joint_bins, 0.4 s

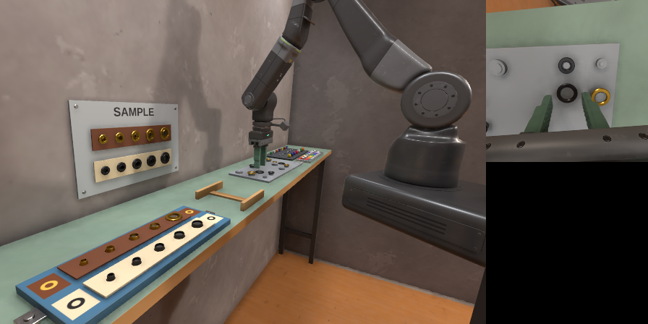R joints -24 51 93 0 37 -8, 521 131 42, 0 0 -100, -52 85 0, 42. Torso joints 494. Base. Camera -217 654 244, 83 -51 -22, -51 -86 5

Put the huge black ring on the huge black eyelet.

128 134 128 128 122 128 97 128 128 128 128
